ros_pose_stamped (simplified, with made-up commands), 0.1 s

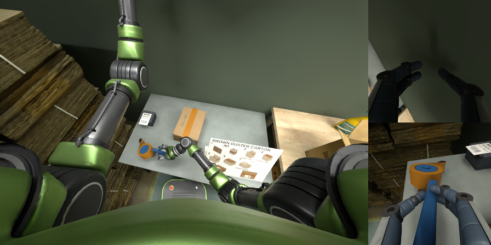R 349 177 130, 24 80 -55, 96 -29 0, 10, tips 0 -14 144, 12 8 144, -12 18 146. L 883 95 840, 74 -19 -64, 53 -42 74, 30, tips 0 24 145, 12 -23 146, -12 -23 147. Base. Head 0 60. Camera 101 0 963, 50 0 -87, 0 -100 0
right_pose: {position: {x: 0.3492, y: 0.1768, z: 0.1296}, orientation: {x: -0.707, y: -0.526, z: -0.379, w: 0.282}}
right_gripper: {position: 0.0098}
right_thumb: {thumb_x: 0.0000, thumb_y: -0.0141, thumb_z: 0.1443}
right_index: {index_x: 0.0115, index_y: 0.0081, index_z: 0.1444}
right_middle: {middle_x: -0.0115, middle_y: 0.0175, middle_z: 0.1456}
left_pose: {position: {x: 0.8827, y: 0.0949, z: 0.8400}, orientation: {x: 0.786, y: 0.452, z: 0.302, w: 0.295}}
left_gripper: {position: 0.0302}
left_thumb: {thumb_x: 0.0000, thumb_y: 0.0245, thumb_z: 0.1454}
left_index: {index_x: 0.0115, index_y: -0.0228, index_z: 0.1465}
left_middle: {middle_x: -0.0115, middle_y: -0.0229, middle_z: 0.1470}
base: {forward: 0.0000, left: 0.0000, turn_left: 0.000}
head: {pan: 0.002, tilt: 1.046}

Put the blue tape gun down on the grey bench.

right_pose: {position: {x: 0.3446, y: 0.1611, z: 0.1021}, orientation: {x: -0.707, y: -0.525, z: -0.379, w: 0.284}}
right_gripper: {position: 0.0000}
right_thumb: {thumb_x: 0.0000, thumb_y: 0.0033, thumb_z: 0.1366}
right_index: {index_x: 0.0115, index_y: 0.0057, index_z: 0.1442}
right_middle: {middle_x: -0.0115, middle_y: -0.0090, middle_z: 0.1329}
left_pose: {position: {x: 0.8829, y: 0.0951, z: 0.8399}, orientation: {x: 0.786, y: 0.452, z: 0.302, w: 0.295}}
left_gripper: {position: 0.0301}
left_thumb: {thumb_x: 0.0000, thumb_y: 0.0243, thumb_z: 0.1453}
left_index: {index_x: 0.0115, index_y: -0.0229, index_z: 0.1465}
left_middle: {middle_x: -0.0115, middle_y: -0.0228, middle_z: 0.1471}
base: {forward: 0.0002, left: 0.0000, turn_left: 0.000}
